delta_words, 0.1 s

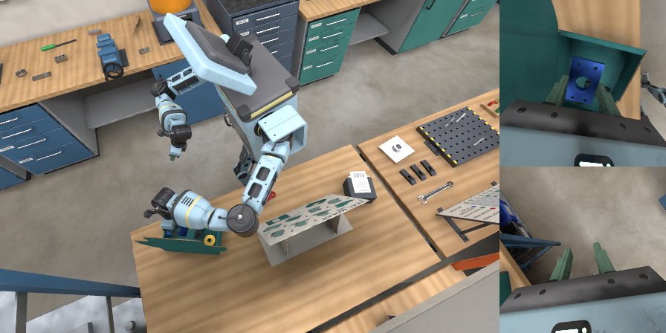R -428 1022 659, -46 89 3, 2 -2 100, 40. L -350 1023 282, -2 97 -24, 10 24 97, 51. Base. Camera 1151, -3 87 49, 100 4 0

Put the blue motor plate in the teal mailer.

L left 3 down 40 near 4 ccw 1 close 10 B500500500
